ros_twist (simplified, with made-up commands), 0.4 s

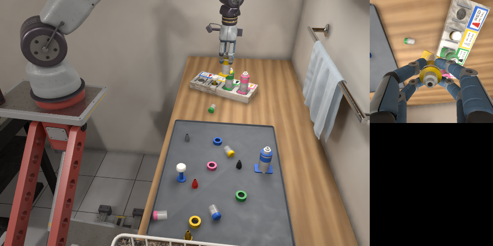R 569 -535 208, 0 -1 -100, 100 -5 0, 13, tips 19 -15 145, 18 14 145, -18 14 145, -18 -16 145. Base. Camera -582 -596 739, 78 17 -60, 20 -98 -1

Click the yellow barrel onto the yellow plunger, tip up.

twist: {linear: {x: 0.181, y: 0.105, z: -0.044}, angular: {x: 0.00, y: 0.00, z: 0.50}}
gripper: {position: 0.000}
thumb: {thumb_x: 0.000, thumb_y: 0.000, thumb_z: 0.000}
index: {index_x: 0.000, index_y: 0.000, index_z: 0.000}
middle: {middle_x: 0.000, middle_y: 0.000, middle_z: 0.000}
ring: {ring_x: 0.000, ring_y: 0.000, ring_z: 0.000}
cmd_vel: {linear: {x: 0.000, y: 0.000}, angular: {z: 0.000}}
